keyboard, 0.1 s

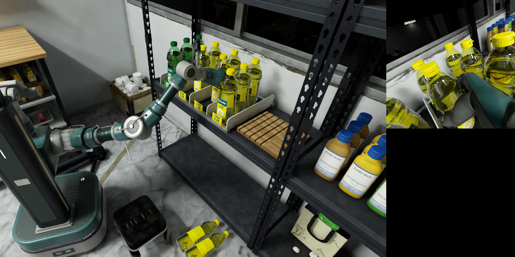R 140 545 1053, 31 53 79, 93 -2 -36, 79, tips 15 4 125, 20 101 126, 4 94 125, -13 95 122, -28 94 108. Base. Camera 1360, 1 64 77, 100 -1 0

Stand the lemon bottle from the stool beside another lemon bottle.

> x26 thumb 1 11 -3 index 0 -6 1 middle 0 -3 0
